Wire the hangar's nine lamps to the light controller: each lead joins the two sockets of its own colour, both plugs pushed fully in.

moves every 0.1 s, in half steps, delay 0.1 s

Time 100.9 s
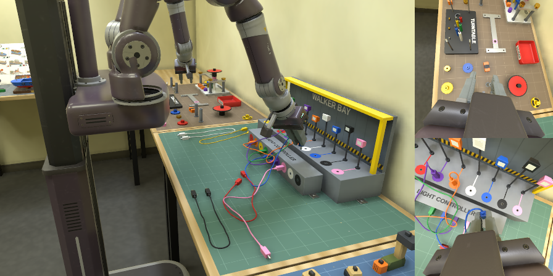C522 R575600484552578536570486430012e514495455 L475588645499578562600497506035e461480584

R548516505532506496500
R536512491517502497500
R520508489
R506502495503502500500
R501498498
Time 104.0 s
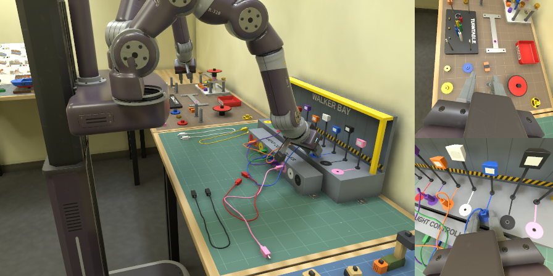C522 R583608485555566551568499427024e521505451 L475588645499578562600497506035e461479584

R449428486483480503500
R421434498471464506500
R397452510461448509500
R386480520459440510500
R387508525461436509512
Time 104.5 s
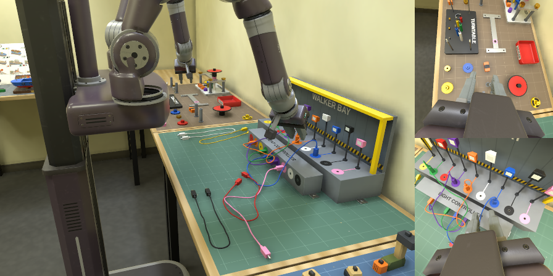C522 R563593484537580547587488452024e511483452 L474588645499578562600497506035e461479584

R393530530464432509500
R398548530466430510500
R404564528470430511500
R417576524475432512500
R433582519480438511500
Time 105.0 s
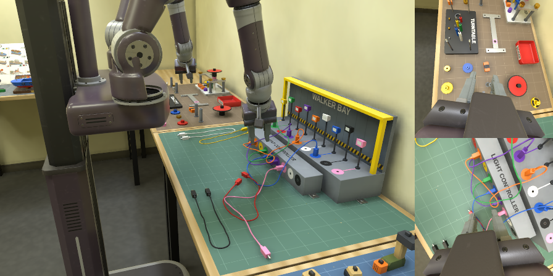C522 R536605491504595532598490517036e514486466 L475588645499578562600497506035e461479584

R452582513486448510500
R472568505493464507500
R487548501497480505500
R496524499
hold
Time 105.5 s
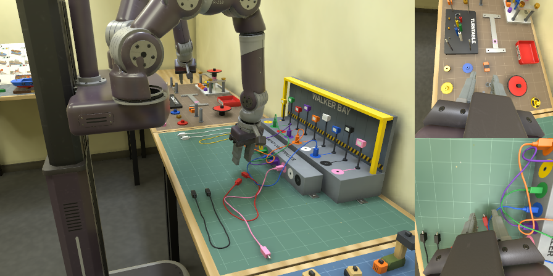C522 R527623494487597521586501551036e521500475 L475588645499578562600497506035e461479584

hold
R500498497
R498500496500498500488
R492506497502494501500
R486512495502490501500
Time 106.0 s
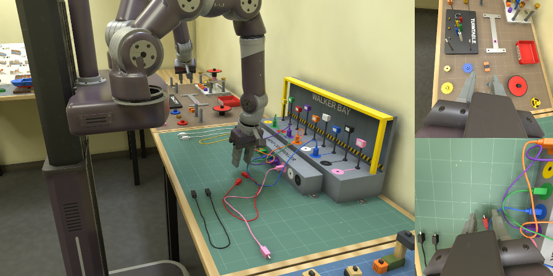C522 R526624494487597521586500552024e521500475 L474588645499578562600497506035e461479584

R489508495502492501500
R495504497
R498508499
R498516499
R500520497
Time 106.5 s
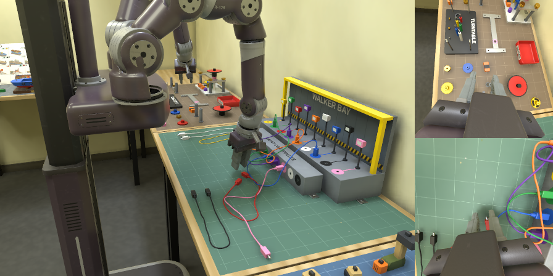C522 R525627493485597521583501555024e521503475 L474588645499578562600497506035e461479584

R498520496
R498516499
R501512498
R508506496
R514500490
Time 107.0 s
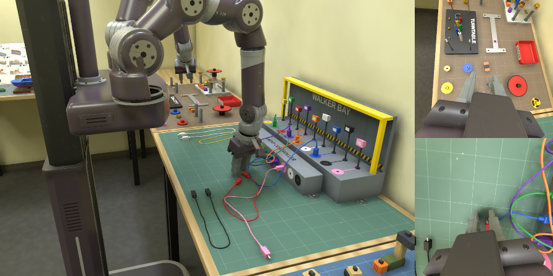C522 R525632493485597521583501555024e522508475 L474588645499578562600497506035e461479584

R516498484
R518500478
R516500477
R513498478
R507498480
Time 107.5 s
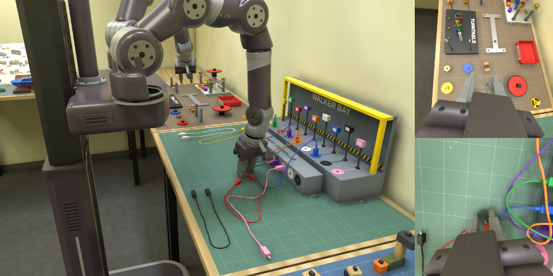C522 R530632489485597521583501555024e526508471 L475588645499578562600497506035e461479584

R503498485
R499498492
R496500495
hold
hold
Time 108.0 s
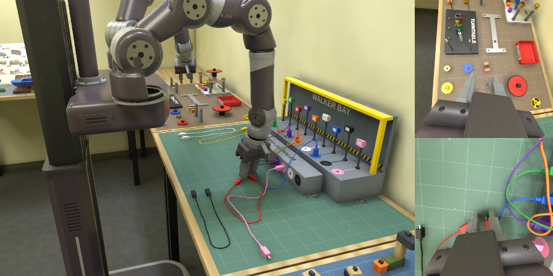C522 R531632487485597521583501555024e526508469 L474588645499578562600497506035e461479584

R498498499500500500476
hold
hold
hold
hold
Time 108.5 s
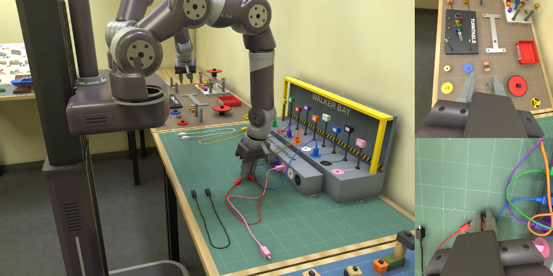C522 R531632487485597521583501555012e526508470 L475588645499578562600497506035e461479584

hold
R494494505
R485488518500502500500
R471486541500506500500
R463486562501510498500e458490546 Le502500501
R456488579501512498500
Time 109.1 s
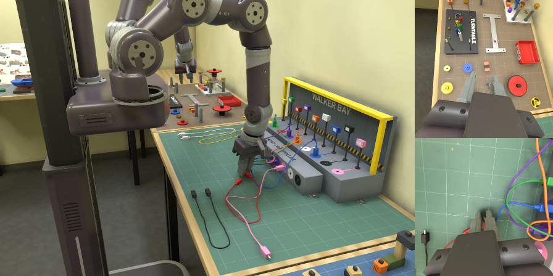C522 R526630493486597521585501553012e520505476 L475588645499578562600497506035e461479584

R451492590502512501500
R453496597502512501500
R458500598502514501500
R466502589503512500500
R473504576504510501500
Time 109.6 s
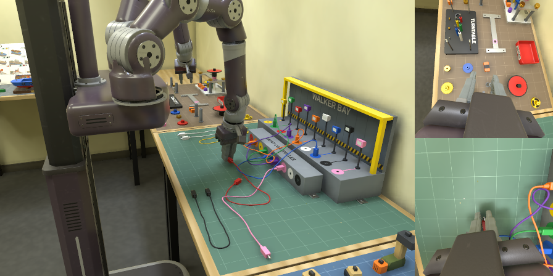C522 R514629518489597522591501542012e508506495 L475588645499578562600497506035e461479584

R481506555
R490508535502504501500
R499508509
R503506492501500498510
R503502490501500498508
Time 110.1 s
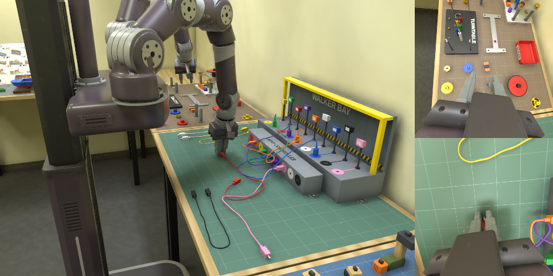C522 R511632528490597523592501538017e505509499 L475588645499578562600497506035e461479584

R500500493
R502498487
R506498477
R510500473
R508500474
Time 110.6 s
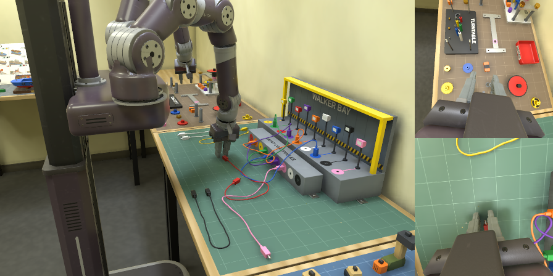C522 R513632524490597524592500538020e507509496 L474588645499578562600497506035e461479584

R504498481
R502498487
hold
hold
R498498499500500500480
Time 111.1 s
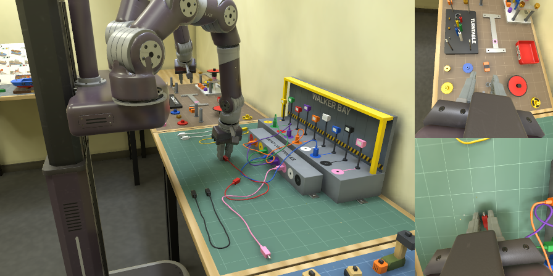C522 R514632521490597524592500538020e508508495 L474588645499578562600497506035e461479584

hold
hold
hold
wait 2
R500498497500500500522
hold
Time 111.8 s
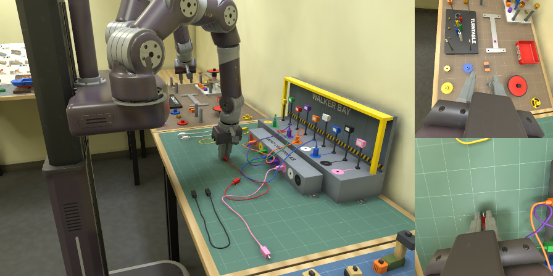C522 R514632521490597524592500538013e508508495 L475588645499578562600497506035e461479584

hold
hold
R499494494
R503486490
R504480483
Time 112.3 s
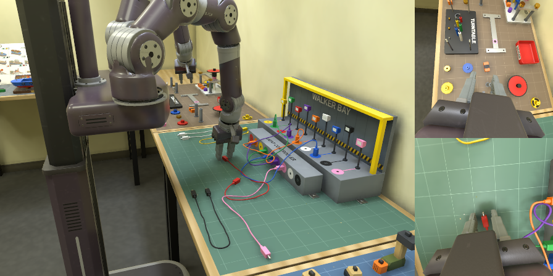C522 R514631520490597523592500538034e508507494 L475588645499578562600497506035e461479584

R506478477500500500503
R505484479
R504492488
R499498494
hold
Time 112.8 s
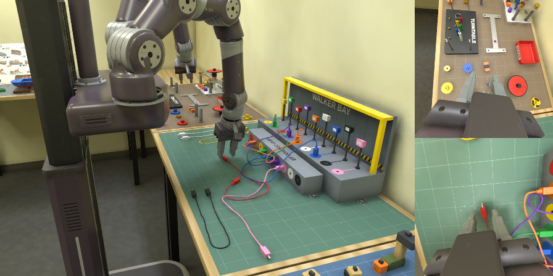C522 R516627517490597523592500538037e509504492 L475588645499578562600497506035e461479584

hold
hold
hold
R498512499500496500489
R500522500500492500500
R498520499500494500500
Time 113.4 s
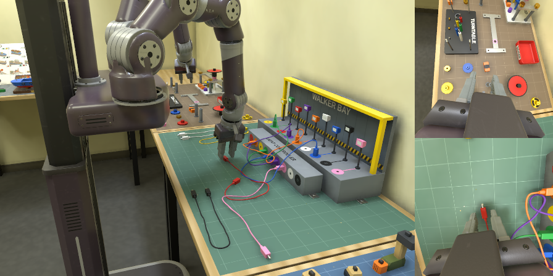C522 R516630517489597523591501541026e510506492 L474588645499578562600497506035e461479584

R498514499500498500500
hold
R500500497
R500498497500500500474
hold
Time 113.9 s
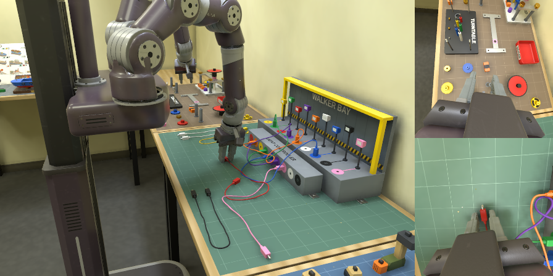C522 R516632517489597523591501542024e510508493 L474588645499578562600497506035e461479584

hold
hold
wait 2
R497478500502504501500
R492454504506514502500
R485438514512532504500
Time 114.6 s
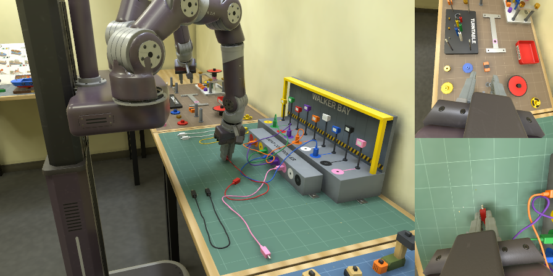C522 R515627518489596525593501537012e509504492 L475588645499578562600497506035e461479584

R480432525517548507500
R480440535519558511500
R486454541521562512500
R494470543518564513500
R503478544515566513500
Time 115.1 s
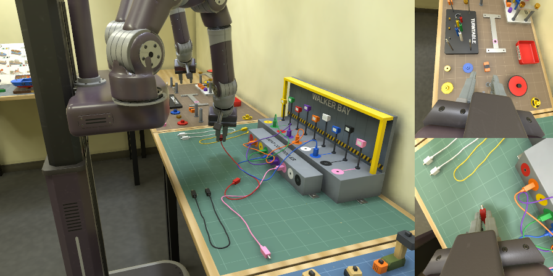C522 R512614528500590543599507485012e499495488 L474588645499578562600497506035e461479584

R512486542509566511500
R519496538500566510500
R528504537492566511500
R535512534487564511500
R542520530481562509500
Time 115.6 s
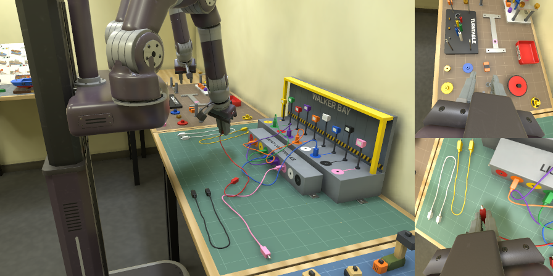C522 R518614539516592536570515430012e493497494 L474588645499578562600497506035e461479584

R546526525478560507500
R548530519479554505500e506556536
R547532514482546502500
R539530511486530500500
R528524505492516497500
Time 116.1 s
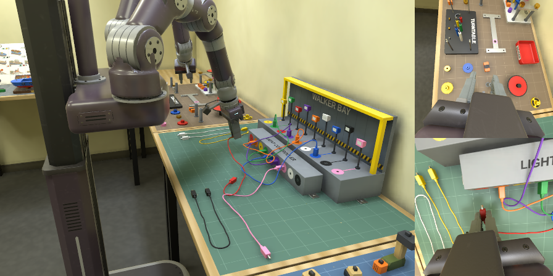C522 R530623545522597509532502405012e495511503 L475588645499578562600497506035e462479585

R514512500497506498500
hold
hold
hold
R508498499501500498500
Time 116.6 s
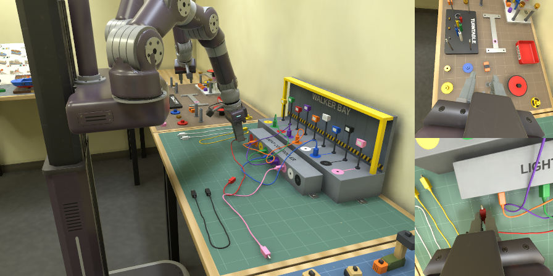C522 R531625545523597507529500404012e495514503 L474588645499578562600497506035e461479585

R516500502
R518498503
R516498502
R516498502
R517498504
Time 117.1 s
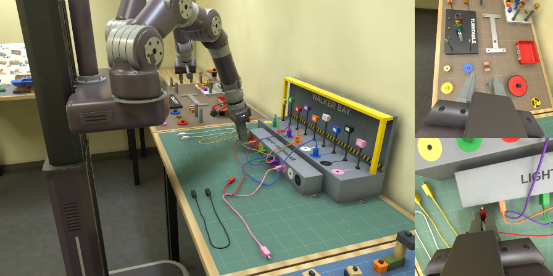C522 R536625546523597507529500404012e498516503 L475588645499578562600497506035e461479585

R521498505
R529496508
R527496507
hold
hold
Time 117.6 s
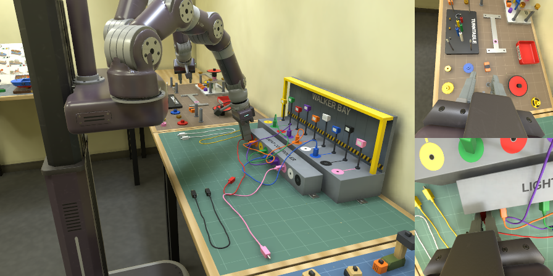C522 R538625547522597507529500404012e500518504 L474588645499578562600496506035e461479585

hold
R508496503
R500496500502502497512
R498496499
R495498497500500497500
hold
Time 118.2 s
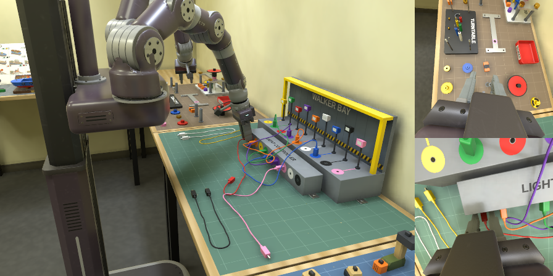C522 R539625547523597507528500404024e499517504 L475588645499578562600497506035e462479585

R497494498
R498482496
R498462496
R493438495
R488418489500498500500
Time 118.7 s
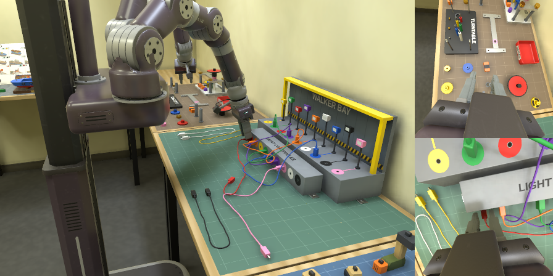C522 R538619547524597507529500404024e498510502 L475588645499578562600497506035e461479585

R483406468491482496500
R480404445481464492500
R480422417475452490500
R481446396470446491512
R483468382467446494500e490468476 Le494508488
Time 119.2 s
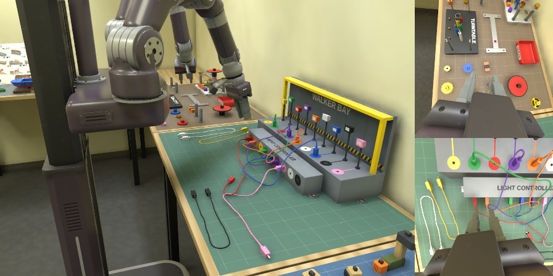C522 R534597533529596502554486417024e491487492 L474588645499578562600497506035e461479585

R486480375467448499500e492454453
R488488369468454504500e499462450
R491494371470460508500e504472453
R491504371469462510500
R491506371470464511500
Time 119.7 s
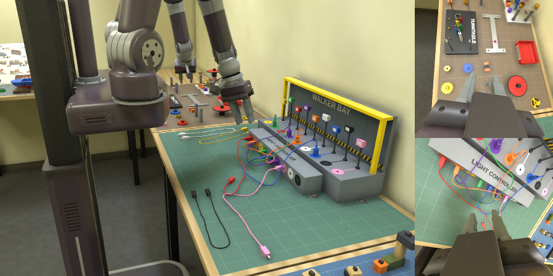C522 R531593500529595489583469454036e491478479 L474588645499578562600497506035e461480583

R492508369472468512500
R495512369472470512500
R495514369472472512500
R495514369472472515500
R497516373474474513500
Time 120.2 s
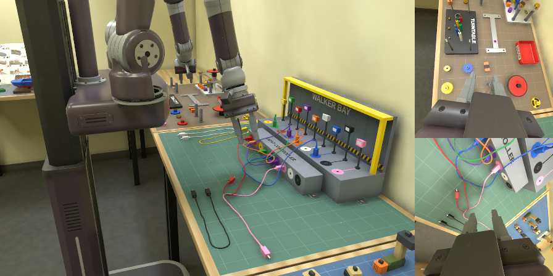C522 R530596466524594474595473488036e497477467 L475588645499578562600497506035e461480583

R498520371474476513500
R498522371474478513500
R499524374474478513500
R499528374475478512500
R500532375475480512500
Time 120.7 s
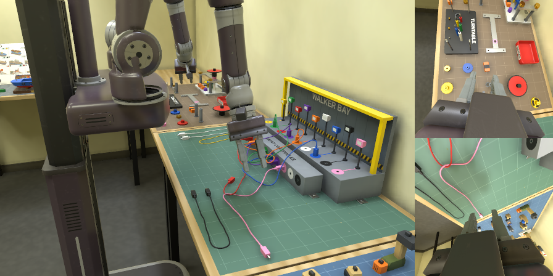C522 R531603433519589458598485515036e504485452 L475588645499578562600497506035e461480583

R499536377476480513500
R499542384476482513500
R500548400483488507500
R500552417489494505500
R500550444
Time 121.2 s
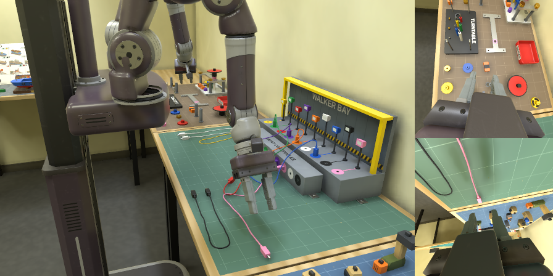C522 R532614403518583447595499530036e510500435 L475588645499578562600497506035e461480583

R499542470
R498526489
hold
hold
R498498499
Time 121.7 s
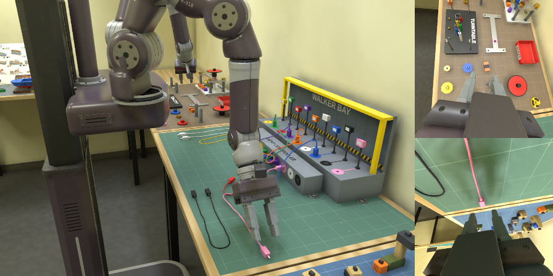C522 R532622398517582445595500531036e511506432 L475588645499578562600497506035e461480583

R498502499500498500490
R497514500502498501500
R496526502503498502500
R497532500503498502500
R498532499
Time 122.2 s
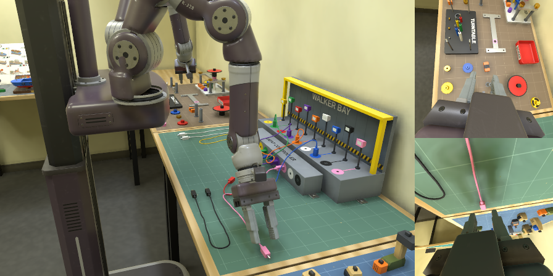C522 R532626398517583446595501532036e512511432 L475588645499578562600497506035e461480583

R498524499
R497514500
hold
hold
hold
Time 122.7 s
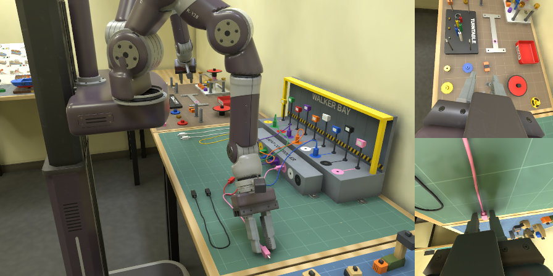C522 R531631398517583447595501532026e513514431 L475588645499578562600497506035e461480583

R500500500500500500474
hold
hold
hold
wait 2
R502476504504500498500
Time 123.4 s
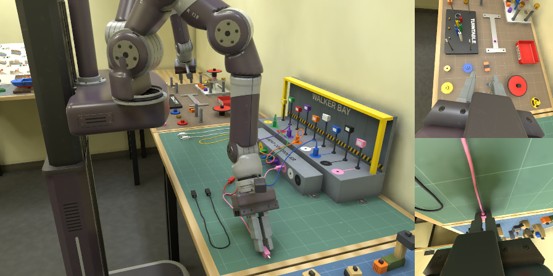C522 R532631398517583447595501532012e513514432 L475588645499578562600497506035e461480583

R509450511510504497500
R527428531524514490500
R547418555542524486500
R561424573553530484500
R573436584560534484500
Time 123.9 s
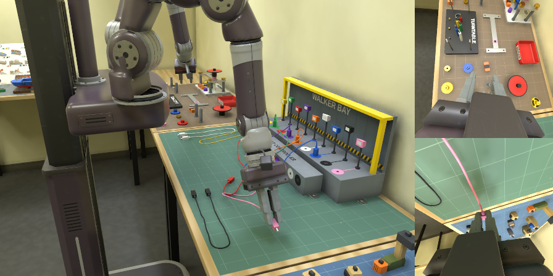C522 R541613410519593468598485515012e509493433 L474588645499578562600497506035e461480583

R575450588563534483500
R576458590565534485500
R573464591566534486500
R572470592568532484500e521498488 Le502500501
R573476594568534484500e512520494 Le503500502
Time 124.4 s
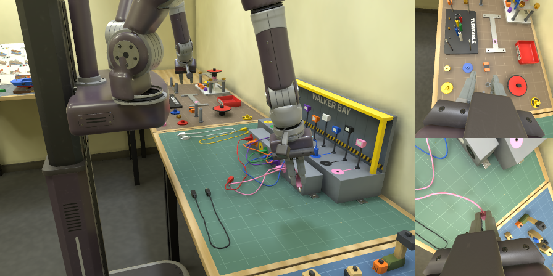C522 R560603435529594516593477471012e517484431 L475588645499578563600497506035e461480584

R573478594566534483500
R579484590564534482500
R584492582563536481500
R587502564557534482500
R584510544549530483500
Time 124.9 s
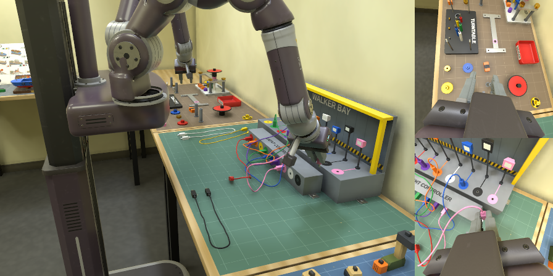C522 R582601457552569551575492434012e524498432 L475588645499578562600497506035e461480584

R569514520534520487500
R549514503517512493500
R525508496508506496500
hold
hold
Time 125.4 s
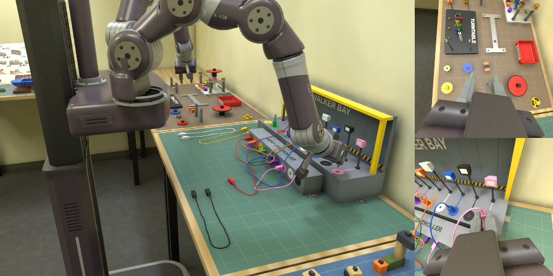C522 R593604460561557555567500426012e528508432 L475588645499578562600497506035e461480584

hold
R500498500
hold
hold
hold
R498506499
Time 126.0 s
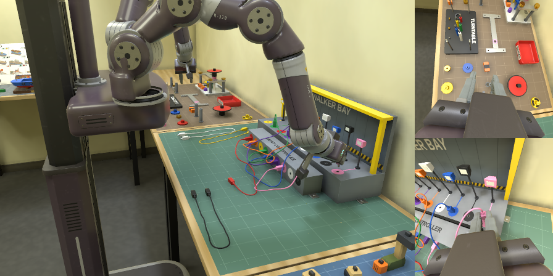C522 R593604460561557555567500426012e528508432 L475588645499578562600497506035e461480584

R497512498502500501500
R498514496
R500512497
R500512500
R497512500
